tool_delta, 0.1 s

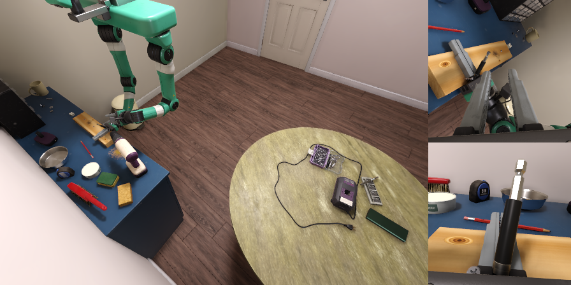R -748 928 780, -60 0 -80, -80 0 60, 1. L -622 801 818, -87 37 31, -13 -81 58, 24. Base. Camera 1017, -1 78 62, 100 2 0

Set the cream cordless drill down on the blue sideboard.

R500500500500500500505 L503495520509488521500 B500500500
